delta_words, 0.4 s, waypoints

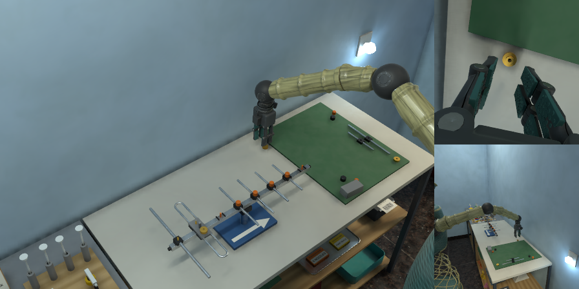R 181 1366 1572, 0 100 0, 59 0 -81, 38. Base. Camera 2231, 0 67 75, 100 0 0

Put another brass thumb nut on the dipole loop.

R down 43 near 1 ccw 1 close 1 B500500500
